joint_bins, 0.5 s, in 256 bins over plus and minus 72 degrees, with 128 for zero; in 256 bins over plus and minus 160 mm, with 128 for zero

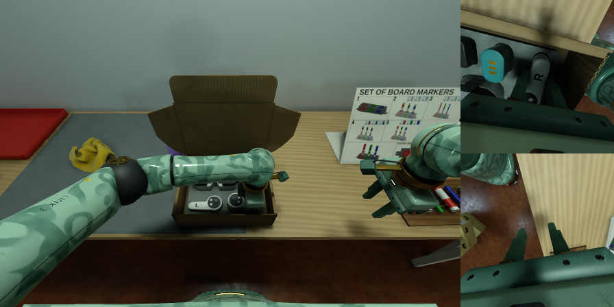R joints 57 83 -65 130 108 -100 -12, 329 -360 190, 0 0 -100, 100 0 0, 40. L joints 65 0 -91 78 91 -100 22, 393 -67 56, 0 0 -100, -100 -1 0, 30. Torso joints 372. Base. Head 0 50. Camera 131 0 624, 64 0 -77, 0 -100 0

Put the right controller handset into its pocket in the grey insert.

128 128 128 128 128 128 128 92 126 127 127 125 125 131 125 0 128 128 128 128 128 128
